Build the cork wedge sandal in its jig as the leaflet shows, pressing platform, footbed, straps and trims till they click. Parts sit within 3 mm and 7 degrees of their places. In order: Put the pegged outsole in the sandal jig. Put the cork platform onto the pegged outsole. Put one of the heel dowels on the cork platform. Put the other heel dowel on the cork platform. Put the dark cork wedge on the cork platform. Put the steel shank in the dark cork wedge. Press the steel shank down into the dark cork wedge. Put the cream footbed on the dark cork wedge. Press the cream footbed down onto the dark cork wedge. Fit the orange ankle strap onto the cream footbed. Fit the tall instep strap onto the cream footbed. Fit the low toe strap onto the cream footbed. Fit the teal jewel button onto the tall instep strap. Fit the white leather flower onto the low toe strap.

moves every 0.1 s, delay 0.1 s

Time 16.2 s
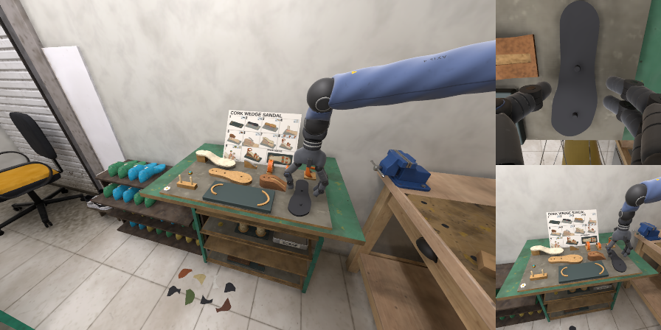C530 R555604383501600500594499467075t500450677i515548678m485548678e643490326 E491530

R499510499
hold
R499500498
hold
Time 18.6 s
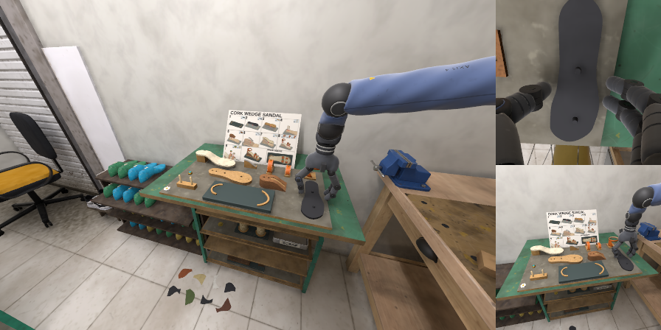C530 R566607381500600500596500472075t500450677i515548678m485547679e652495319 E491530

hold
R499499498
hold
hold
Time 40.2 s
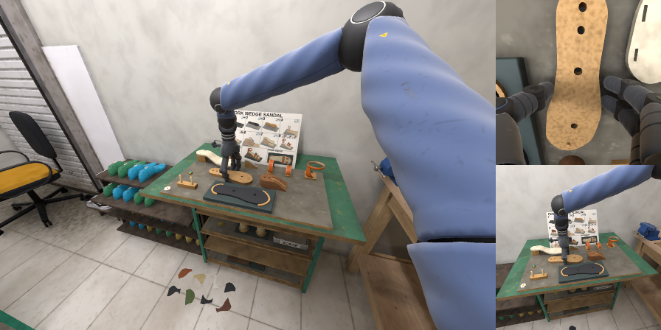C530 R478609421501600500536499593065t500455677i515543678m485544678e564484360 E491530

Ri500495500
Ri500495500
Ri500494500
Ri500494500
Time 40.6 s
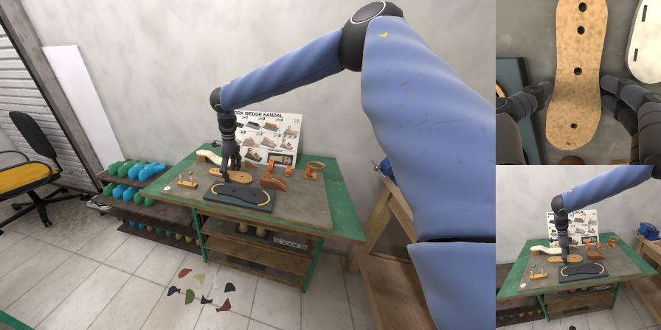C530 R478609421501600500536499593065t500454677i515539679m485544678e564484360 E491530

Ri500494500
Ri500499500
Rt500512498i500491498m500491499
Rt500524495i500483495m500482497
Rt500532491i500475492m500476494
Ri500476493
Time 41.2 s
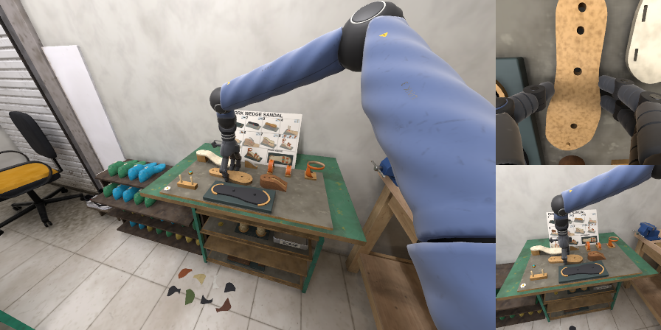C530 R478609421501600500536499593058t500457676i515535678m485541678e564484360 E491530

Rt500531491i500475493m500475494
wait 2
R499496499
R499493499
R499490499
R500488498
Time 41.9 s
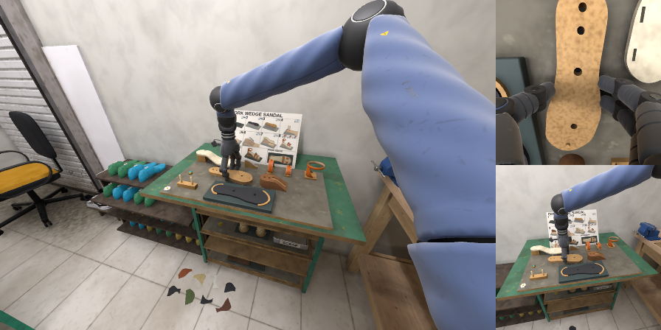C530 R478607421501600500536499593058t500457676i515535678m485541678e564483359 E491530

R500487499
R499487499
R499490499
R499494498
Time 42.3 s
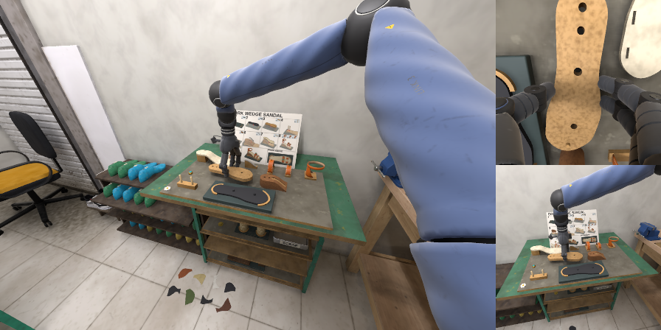C530 R478603421501600500537499593058t500457676i515535678m485541678e564481357 E491530

R499497499
R499498499
hold
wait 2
R501488493
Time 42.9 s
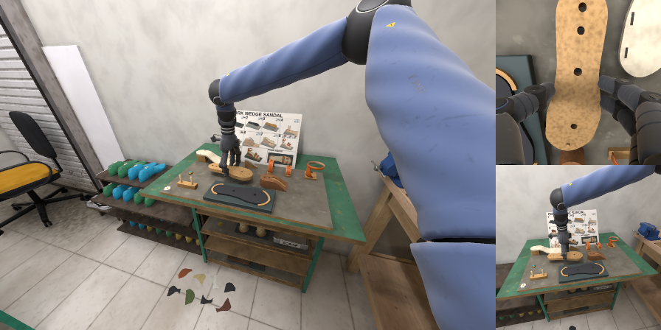C530 R478602421501600500536499593058t500457676i515535678m485541678e564480357 E491530

R504477484500499500500
R510473467500498500500
R516477452500497500500
R521486442500496500500e536484482
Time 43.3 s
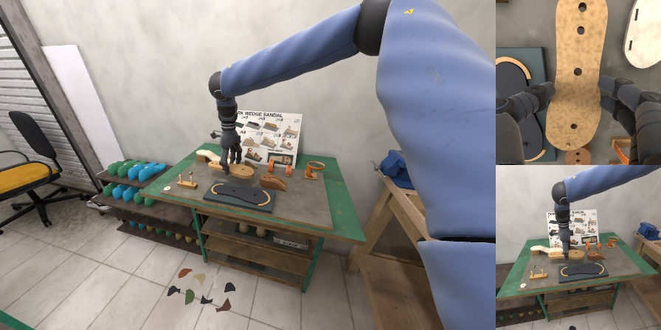C530 R482594411501600501535499594058t500457676i515535678m485541678e574473351 E491530

R521495441499496499500
R518504446499496499500
R514511457499497500500
R508516473499498500500
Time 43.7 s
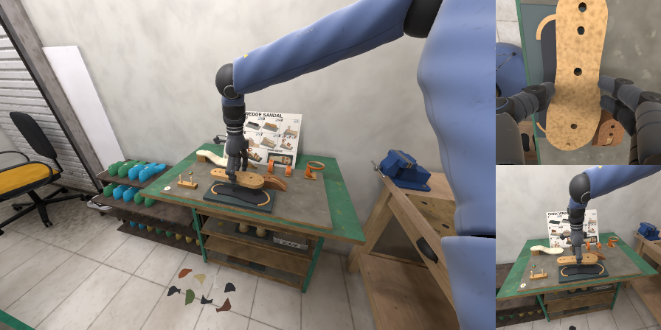C530 R490594388501600502529498596058t500457676i515535678m485541678e587470346 E491530

R503517488
R500511496
hold
R500498498499500500500
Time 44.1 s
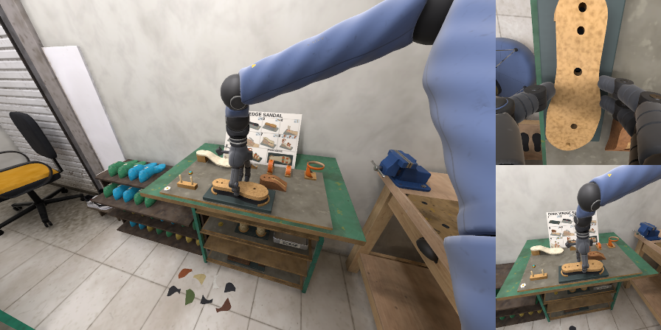C530 R491600383501600501528499596058t500457676i515535678m485541678e588472347 E491530

hold
R499499499
hold
R499500499
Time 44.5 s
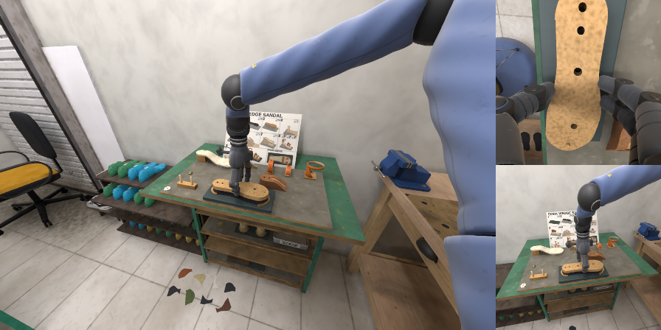C530 R491599383501600500528500596058t500457676i515535678m485541678e588473347 E491530

R499501499
R499501499
R499501499
R499501499
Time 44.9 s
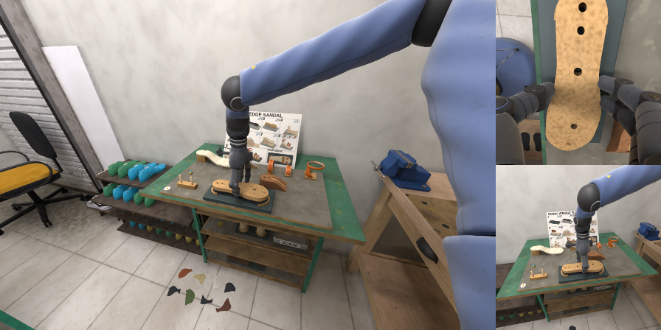C530 R491600383501600500528500596058t500457676i515535678m485541678e588473348 E491530

R499501499
R499502499
R500502499
R500501499
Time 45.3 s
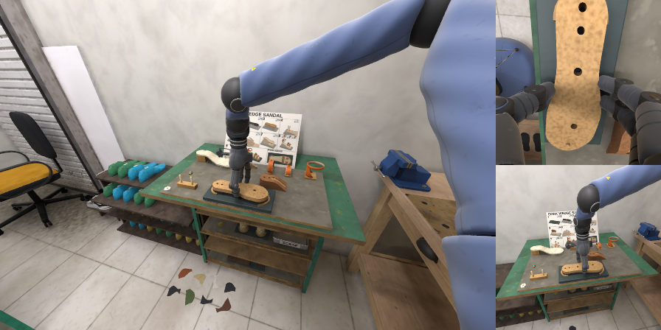C530 R491602384501600500528500596058t500457676i515535678m485541678e588474348 E491530

hold
R499499499
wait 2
R499502499
R499505499
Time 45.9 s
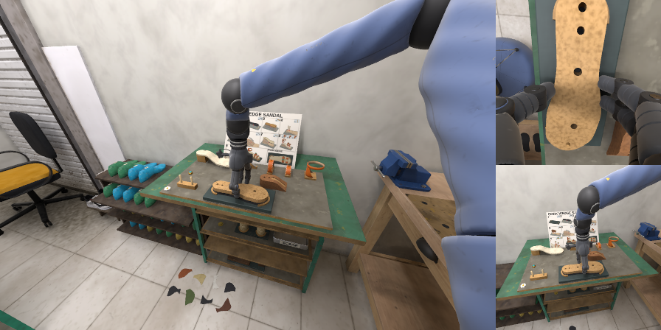C530 R491602384501600500528500596058t500457676i515534678m485541678e588474349 E491530

R500506499e498502502
R500507499e498503503
R500510499
R500512499
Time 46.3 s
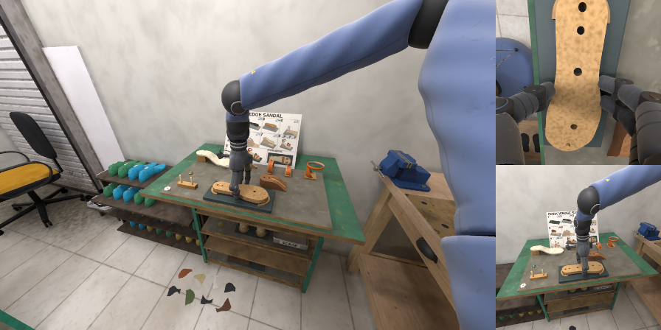C530 R491603384501600500528499596058t500457676i515535678m485541677e587474349 E491530

R500512499
hold
R500512499
hold
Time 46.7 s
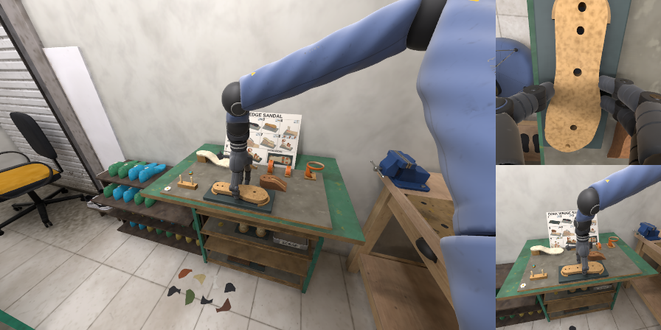C530 R491604384501600500528499596058t500457676i515534677m485541677e587475350 E491530

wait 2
R500506499
R500502498
R500501498
R500499498
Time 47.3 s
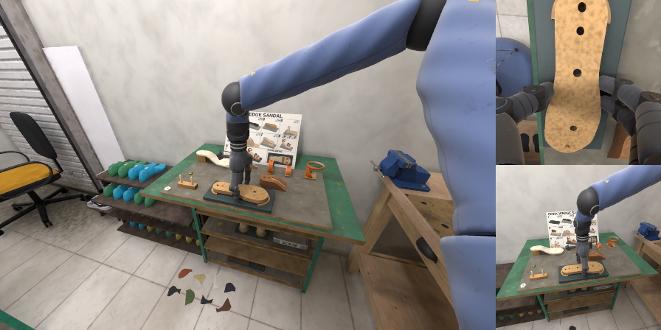C530 R491604384501600500528500596058t500457676i515534677m485541677e587474349 E491530

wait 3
Rt500516497i500487497m500488498
Rt500499500i500499500m500499500
Rt500498500i500501500m500501500
Rt500498500i500503500m500502500
Rt500497500i500503500m500503500
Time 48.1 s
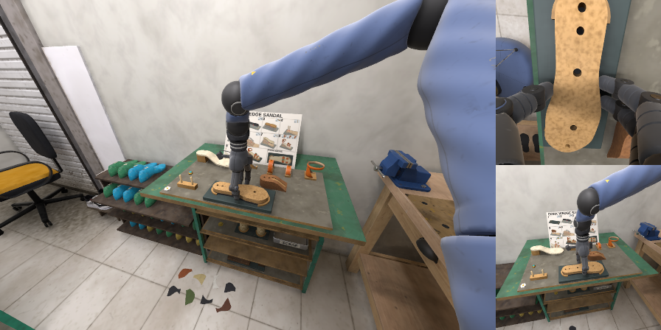C530 R491604383501600500528499596063t500454676i515536678m485543677e587474349 E491530

Rt500493500i500512500m500508500
R499499499t500492500i500514500m500510500
Rt500496500i500511500m500506500
Rm500502500
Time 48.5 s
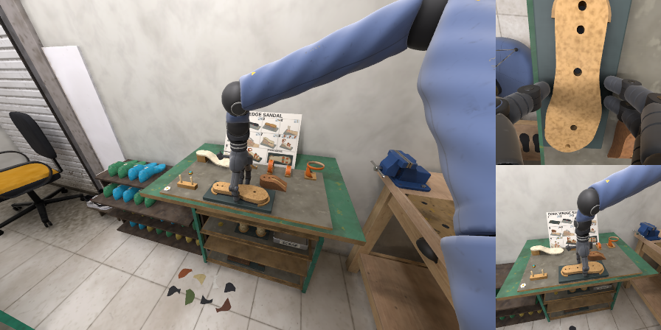C530 R491604383501600500528500596080t500447676i515549678m485551678e587474349 E491530

Rt500501501
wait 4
R499495499
R499489499
R499485499
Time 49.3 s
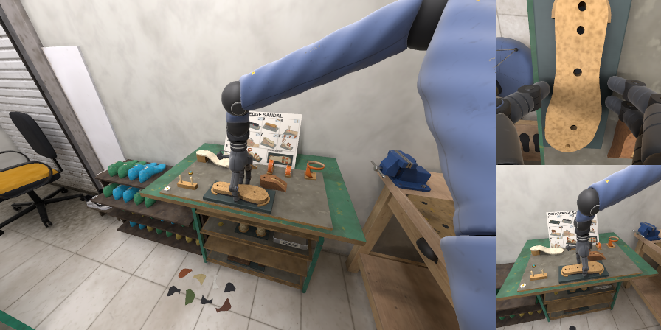C530 R491603383501600500528500596080t500448677i515550678m485551678e587474348 E491530

R500485498
R500489499
hold
R499498499
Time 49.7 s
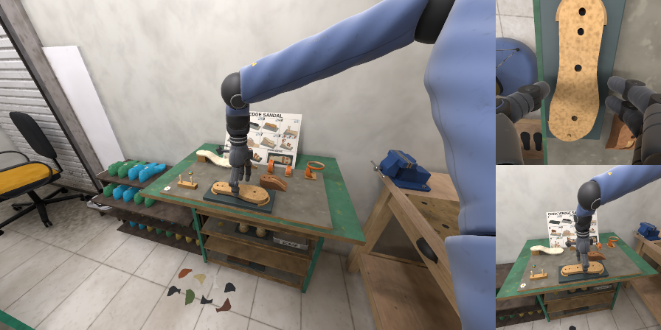C530 R491598384501600500528500596080t500448677i515550678m485551678e588472347 E491530

hold
hold
hold
R495490499505500502500t500504500i500496501m500495501
R490481500511501505500t500512500i500488501m500488501
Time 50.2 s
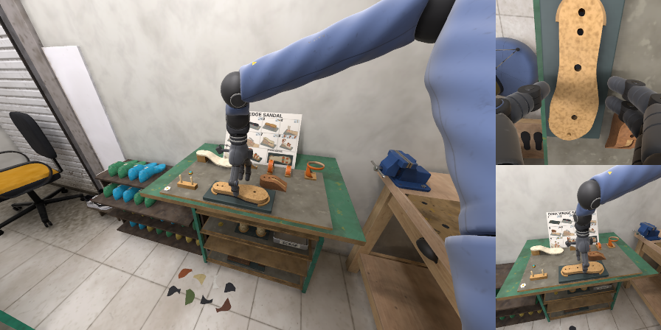C530 R491597383501600501528499596080t500448677i515550678m485551678e589471346 E491530

R482478501519502509500t500512500i500488500m500488500e517491486
R473481503525502514500t500512500i500488500m500488500e517494488
R463485505528503518500t500512500i500487500m500488500
R455487508526503519500t500512500i500488500m500488500
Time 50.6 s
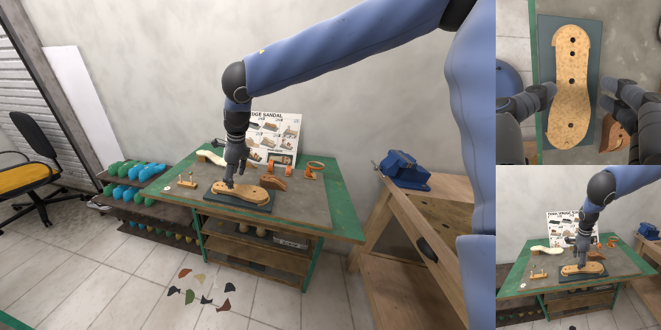C530 R482589386486594530532475591053t500462677i515537678m485538678e594468341 E491530

R448491511515504515500t500512500i500488500m500488500
R442494513503504510500t500504499i500496499m500497499e465507517
R440499515490504500500t500513496i500489497m500490497e445504517
R444502515481504491500t500502499i500498499m500498499e432510521
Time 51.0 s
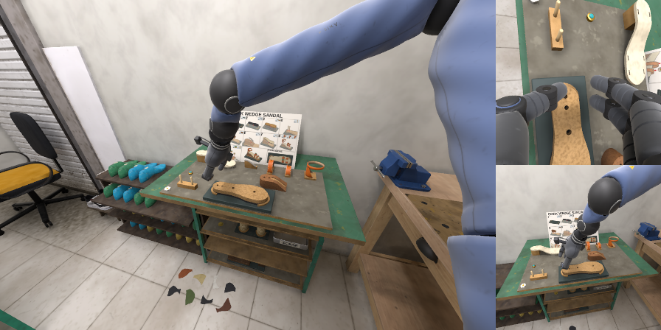C530 R459586392473585545543469585030t500473676i515525678m485527678e577469347 E491530

R454505512479504486500t500511497i500491498m500491498e426513520
R464507509480504484500t500497502i500502501m500501502e423515515
R474509505484503486500t500503500i500497500m500498500e430512508
R482512502489502490500t500495503i500504502m500502502e445509503
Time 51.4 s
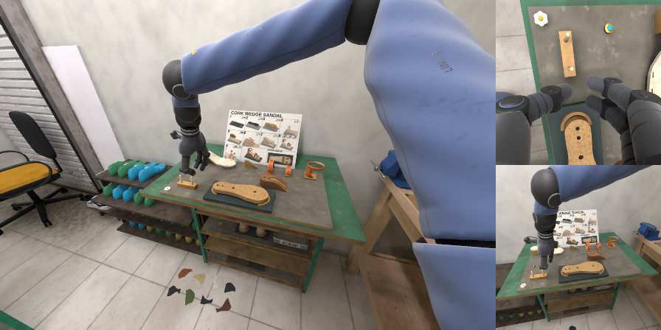C530 R442589396494598518544486589018t500480675i515520677m485521677e547474353 E491530

R490508501494502494500t500497501
R496504500498501497500
Ri500501500
Rt500499500
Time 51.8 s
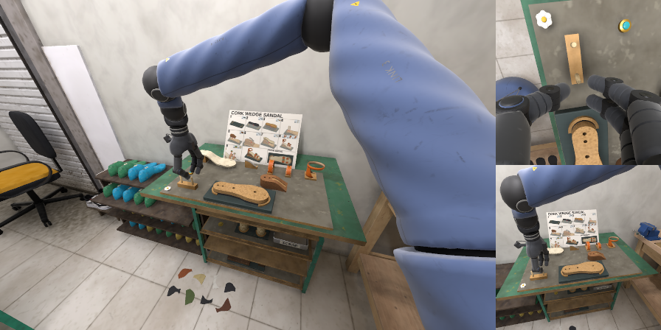C530 R439593397502600510544490589023t500477676i515522678m485523678e539475353 E491530

hold
R499505499
R499513499500500499500
R499518500
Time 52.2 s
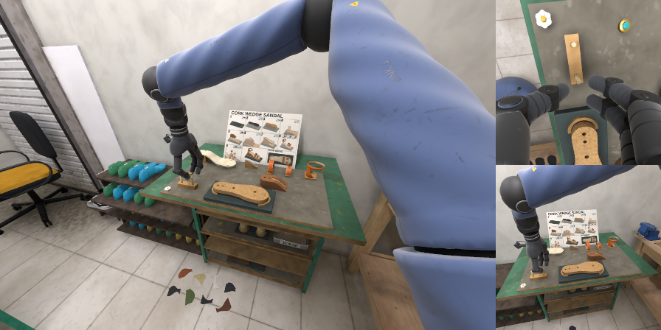C530 R439595397502599510544490589024t500476676i515522678m485523678e538476354 E491530

R499520500
R500518499
R500513498
R499506498
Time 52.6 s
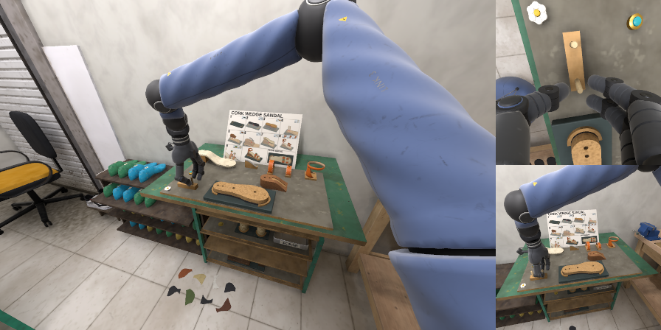C530 R440603397503599510544490589024t500476676i515522678m485523678e537480356 E491530

hold
hold
Ri500499500m500499500
Rt500505500i500495500m500494500
hold
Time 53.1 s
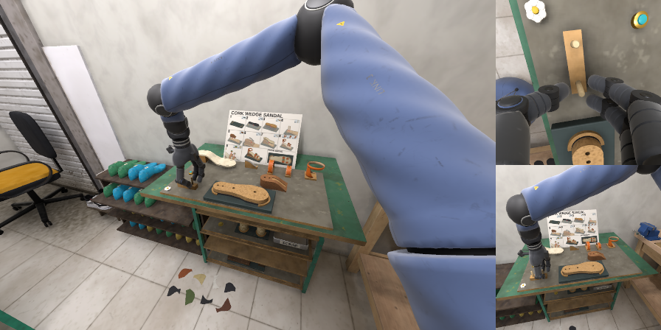C530 R439604397503599510544490589023t500476676i515522678m485522678e537481357 E491530

Ri500495500m500494500
Rt500505500i500495500m500494500
Rt500505500i500495500m500494500
Ri500495500m500494500
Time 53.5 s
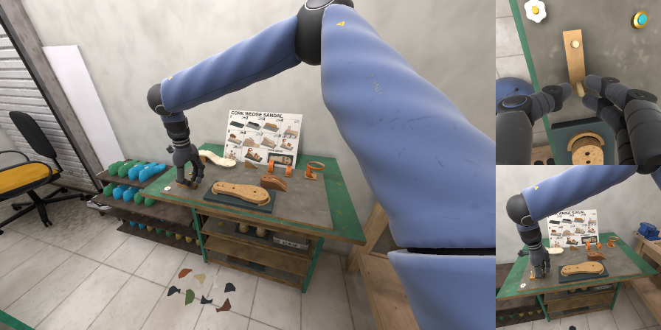C530 R439604397503599510544490589010t500482676i515516678m485515678e537481357 E491530

Rt500505500i500495500m500494500
Rt500505500i500495500m500494500
Ri500495500
Rt500501499i500499499m500499499
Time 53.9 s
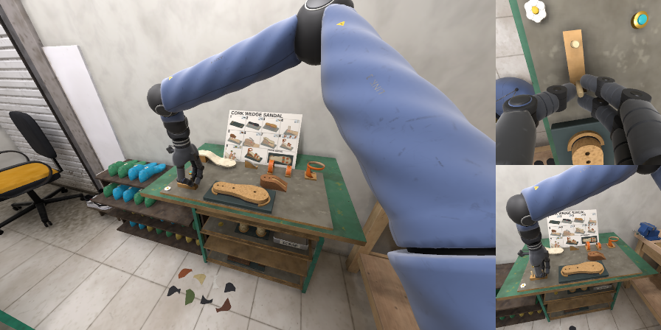C530 R439604397503599510544490589000t500488677i515511679m485508679e537481357 E491530

Rt500504498i500495498m500497498
Rt500508496i500492496m500494497
Rt500510495i500491496m500493496
Rt500509496m500494497
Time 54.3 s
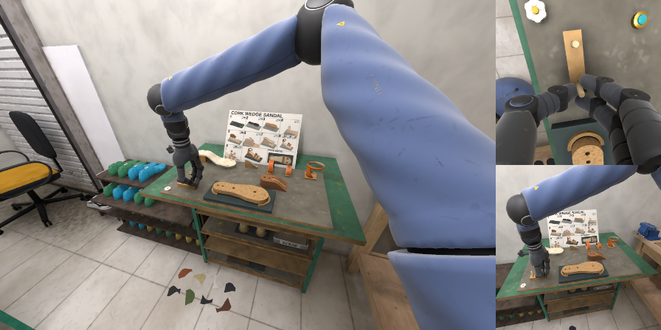C530 R439604397503599510544490589000t500489676i515510678m485504677e537481357 E491530

Rt500509496i500490496
hold
hold
R499490499
R500481499
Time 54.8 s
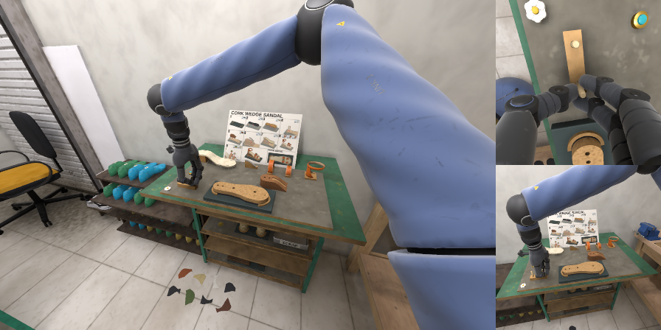C530 R439604397503599510544490589000t500490675i515510678m485503676e537480356 E491530

R502472498
R506469496500501500500
R518471493500503500500
R528477491500505500500
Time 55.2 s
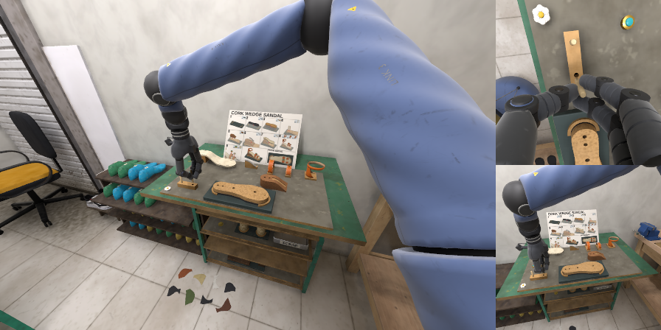C530 R442592396502599510545490589000t500490675i515510678m485503676e543474352 E491530

R527491491499505500500
R519502494499504499500
R508506496
hold
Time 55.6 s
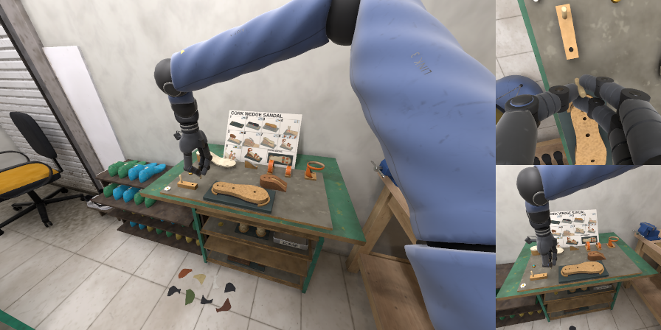C530 R452590394503599510551490586000t500490675i515510678m485503676e550473352 E491530

hold
hold
hold
hold
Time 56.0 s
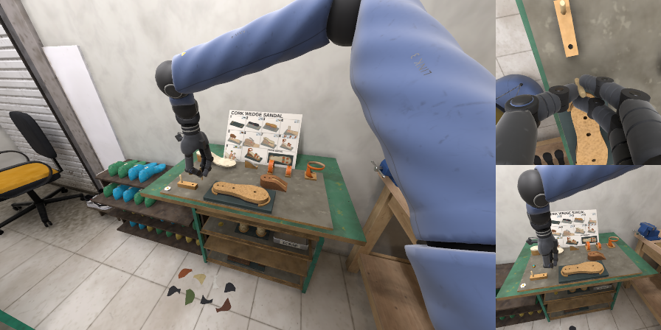C530 R452590393504599509551490586000t500490675i515510678m485503676e550472352 E491530

R505493498501500500500
R512487495
R524487491502499500500e525490492
R533494488503498500500e532491492
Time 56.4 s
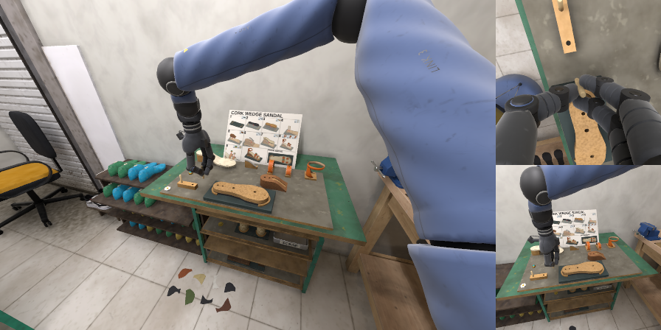C530 R456587392503599511551489586000t500490675i515510678m485503676e556469350 E491530

R533501489
R525508491501499499500
R513512495
R504512497
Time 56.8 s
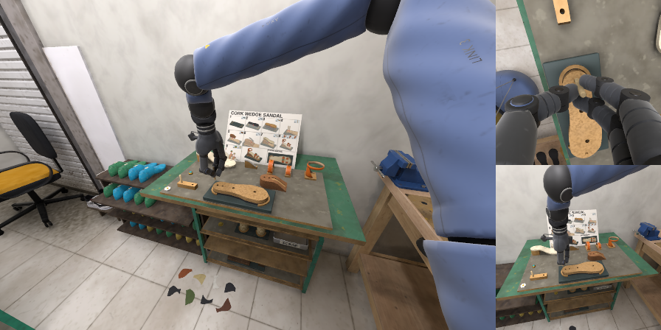C530 R468589389503599514549486586000t500490675i515510678m485503676e566469349 E491530

R500508499
R500502499
hold
R500498498501500500500
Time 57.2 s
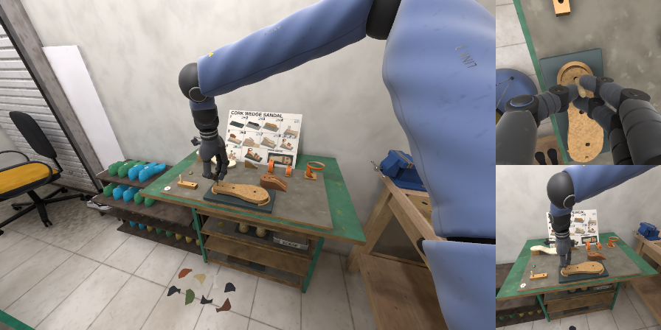C530 R469592388504599514549486586000t500490675i515510678m485503676e566470349 E491530

Rt500508497i500489495
hold
hold
R499501499
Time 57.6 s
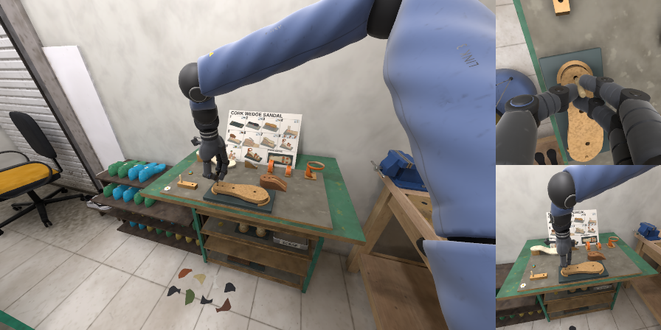C530 R469592388504599514549486586000t500490676i515510678m485503676e566470349 E491530

R499503499500499500500
R499503499
R499502499
R499502499
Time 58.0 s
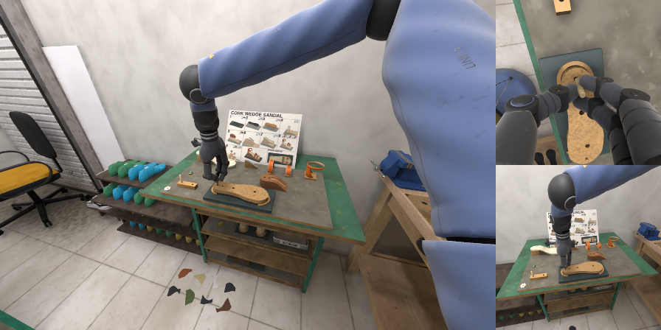C530 R469593388504599514548486587000t500490676i515510678m485503676e566471350 E491530

R499503499
R499504499
R499504499
R499502499
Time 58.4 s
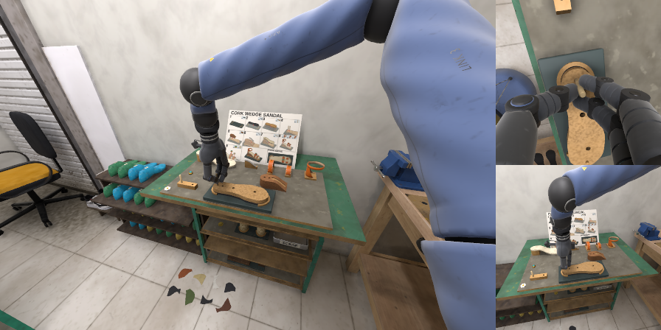C530 R469595388504599514548486587000t500490676i515510678m485503676e566472351 E491530

hold
hold
R499502498
R499504498
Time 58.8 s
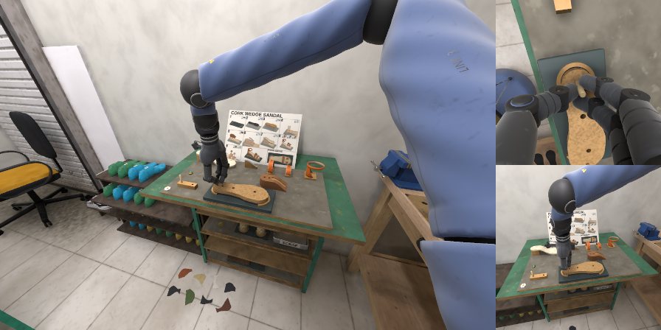C530 R469596388504599514548486587000t500490676i515510678m485503676e566472351 E491530

R500505499
R500503499
R499502499
R499501499
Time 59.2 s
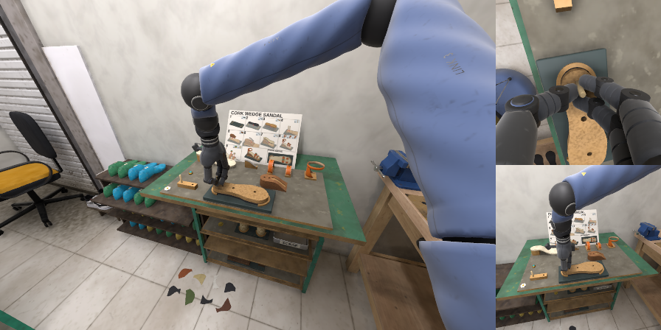C530 R469598388504599514548486587000t500490676i515510678m485503676e566473352 E491530

R499499499
hold
hold
Rt500506498i500492497m500497499
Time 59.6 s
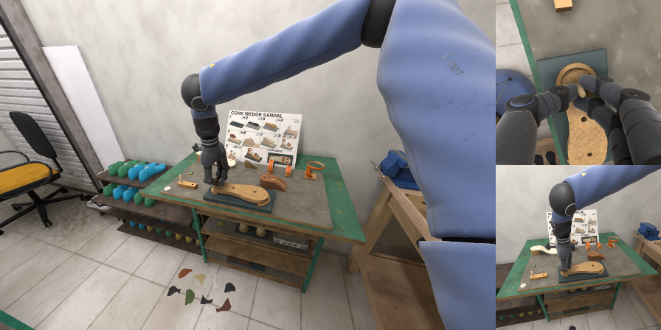C530 R469598388503599514548486587000t500490676i515510678m485503676e566473352 E491530

Rt500502499i500497499m500499500
Rt500499500i500501500m500501500
Rt500498500i500502500m500502500
Rt500497500i500503500m500504500
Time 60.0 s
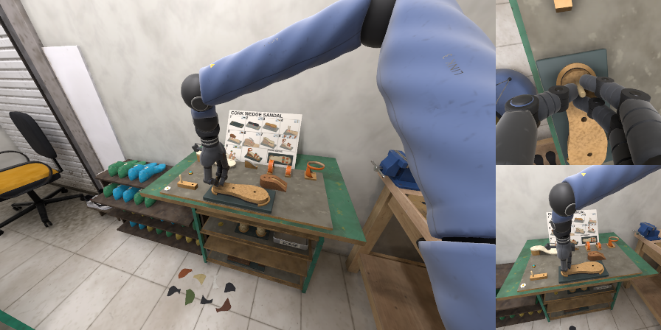C530 R469598388503599514548486587000t500489676i515511678m485503676e566473352 E491530

Rt500496500i500504500m500505500
Rt500488500i500511499m500515501
Rt500490501i500509500m500515502
hold
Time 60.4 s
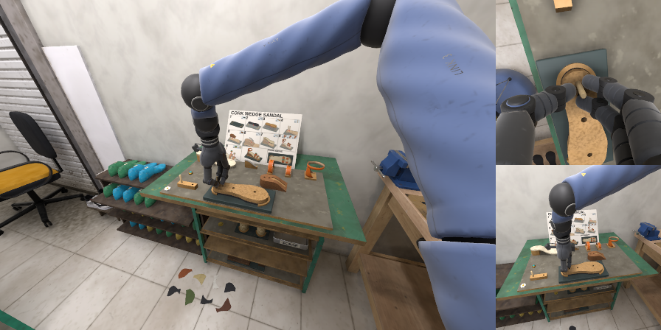C530 R469598388503599514548486587012t500481676i515518678m485513676e566473352 E491530

Rm500507501
hold
Rt500498500
hold
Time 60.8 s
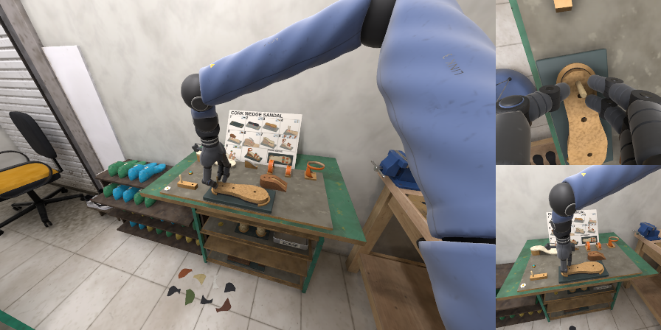C530 R469598388503599514548486587023t500476677i515522678m485522678e566473352 E491530

hold
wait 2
R499497498t500501500
R499488498
R500478499
